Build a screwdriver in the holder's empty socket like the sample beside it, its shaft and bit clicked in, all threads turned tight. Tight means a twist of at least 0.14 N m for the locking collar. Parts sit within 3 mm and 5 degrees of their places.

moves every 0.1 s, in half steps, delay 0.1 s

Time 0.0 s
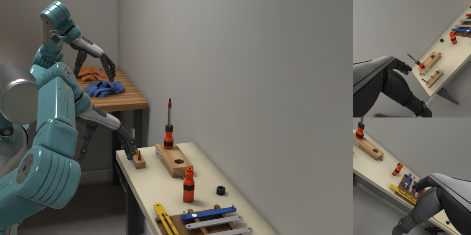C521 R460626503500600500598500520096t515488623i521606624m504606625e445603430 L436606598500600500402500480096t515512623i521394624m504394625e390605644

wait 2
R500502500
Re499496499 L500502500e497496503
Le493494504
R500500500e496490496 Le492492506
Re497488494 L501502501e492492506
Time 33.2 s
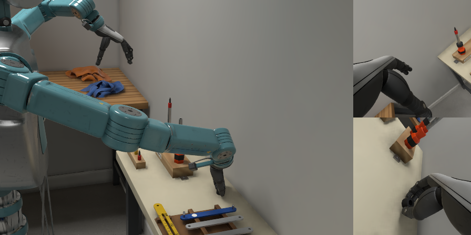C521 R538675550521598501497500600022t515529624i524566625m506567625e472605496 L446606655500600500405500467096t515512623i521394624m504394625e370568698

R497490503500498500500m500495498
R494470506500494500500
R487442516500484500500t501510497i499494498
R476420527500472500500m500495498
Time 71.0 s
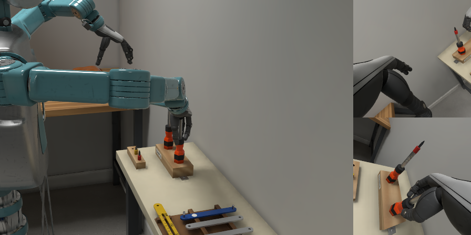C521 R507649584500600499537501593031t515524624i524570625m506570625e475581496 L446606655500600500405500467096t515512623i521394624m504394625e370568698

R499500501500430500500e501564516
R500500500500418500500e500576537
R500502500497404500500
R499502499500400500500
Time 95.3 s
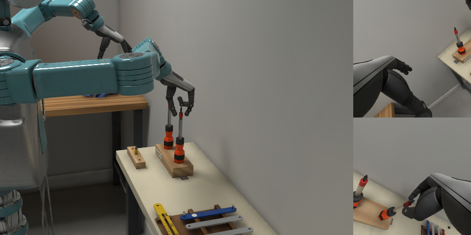C521 R507626584502600498600498509011t515528624i515566625m507543573e476576509 L446606655500600500405500467096t515512623i521394624m504394625e370568698

R501462499
R500476500e497482500
hold
hold
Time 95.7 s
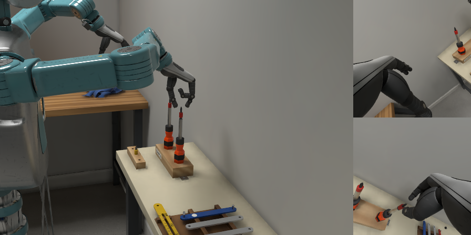C521 R507620584502600498600498509011t515528624i515565625m507543574e476572509 L446606655500600500405500467096t515512623i521394624m504394625e370568698

hold
Rt500499500i500502500m499500501
Rt500490502i500512502m499501510
Rt500476502i501524502m498514535
Rt500467499i504532499m498537546
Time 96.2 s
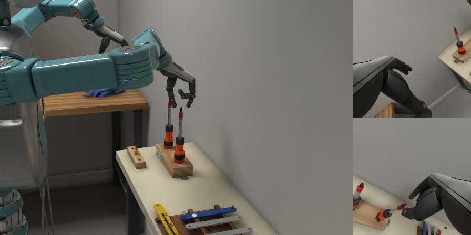C521 R507620584502600498600498509021t515522626i515574627m506543582e476572509 L446606655500600500405500467096t515512623i521394624m504394625e370568698

Rt500470497i504526497m498557537
Ri505516497m500543516
Rm500526501
Rm500512499
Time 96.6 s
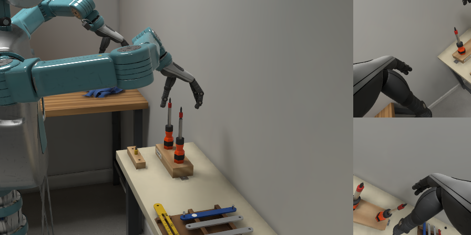C521 R507620584502600498600498509096t515489623i520605625m504597626e476572509 L446606655500600500405500467096t515512623i521394624m504394625e370568698

hold
Rm500503500
R501502501501500499500
R507526501503500486500
R513554501506498472500
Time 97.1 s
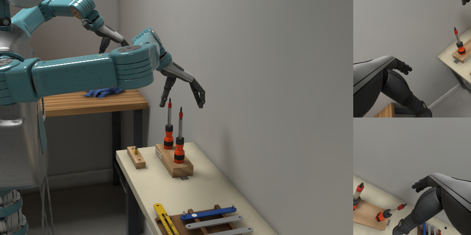C521 R507620584503600498600497509096t515488623i521605624m504606625e476572509 L446606655500600500405500467096t515512623i521394624m504394625e370568698

R517576503506496463500
R516584504507496462500e504550501
R510578504506498475500e503544506
R503562503503498489500e501536507
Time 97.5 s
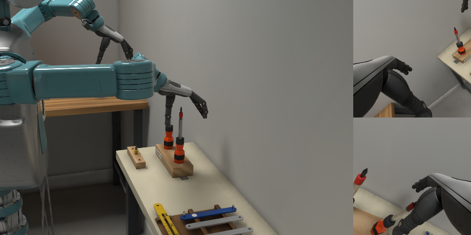C521 R511634585526596502596474510096t515488623i521606624m504606625e477581509 L446606655500600500405500467096t515512623i521394624m504394625e370568698

R501542499e500524503
R501528496
R500520497
R499522499
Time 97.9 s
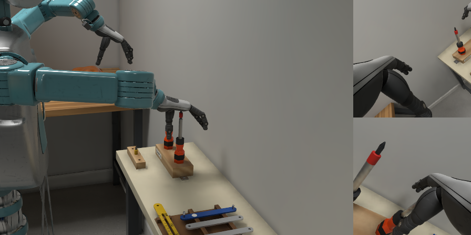C521 R512644585531595504594469511096t515488623i521606624m504606625e477586510 L446606655500600500405500467096t515512623i521394624m504394625e370568698

R501524499
R501526499
R499524499
R499526499
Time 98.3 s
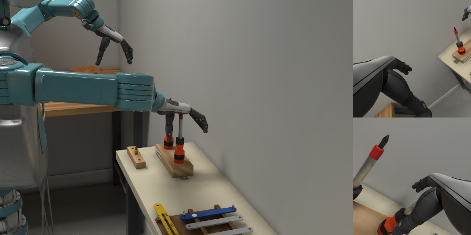C521 R512646585531595504594468511096t515488623i521606624m504606625e477588510 L446606655500600500405500467096t515512623i521394624m504394625e370568698

R499526499
hold
R499516496
R499502496
R499474499e501480496
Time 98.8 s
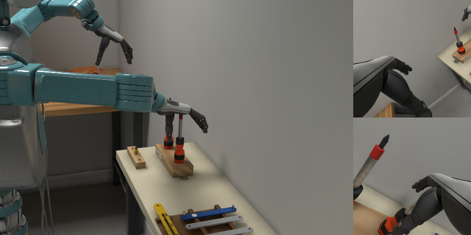C521 R512646585531595504594469511096t515488623i521606624m504606625e477588509 L446606655500600500405500467096t515512623i521394624m504394625e370568698

R499440496e500462492
R493416482e497450475
R485410462e494450455
R479418450e492456446
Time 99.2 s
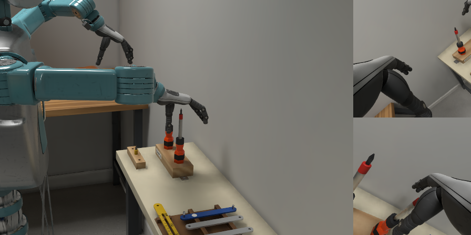C521 R511635583531595504594469511096t515488623i521606624m504606625e476581507 L446606655500600500405500467096t515512623i521394624m504394625e370568698

R480424449e487456445
R483442458
R486462466
R492484480
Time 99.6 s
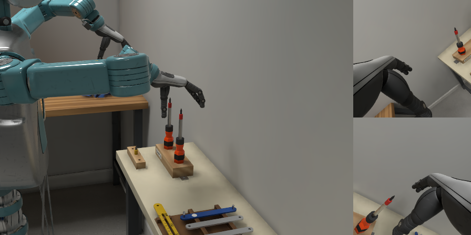C521 R507619573531595504594469511096t515488623i521606624m504606625e474573496 L446606655500600500405500467096t515512623i521394624m504394625e370568698

hold
hold
hold
hold
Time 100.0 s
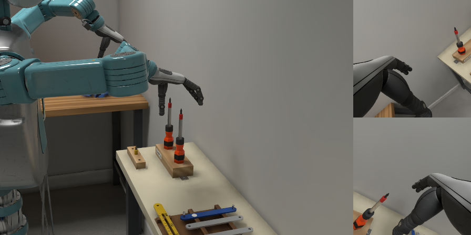C521 R506617571531595503594469511096t515488623i521606624m504606625e473572493 L446606655500600500405500467096t515512623i521394624m504394625e370568698

hold
hold
hold
hold
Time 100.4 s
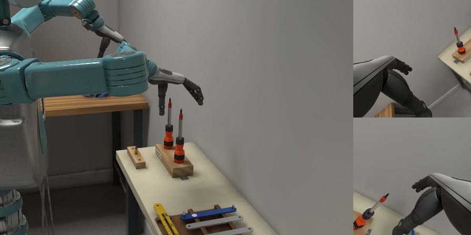C521 R506617571531595503594469511096t515488623i521606624m504606625e473572493 L446606655500600500405500467096t515512623i521394624m504394625e370568698

hold
hold
hold
hold
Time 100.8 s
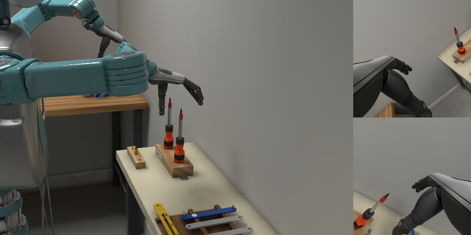C521 R506617571531595503594469511096t515488623i521606624m504606625e473572493 L446606655500600500405500467096t515512623i521394624m504394625e370568698

done
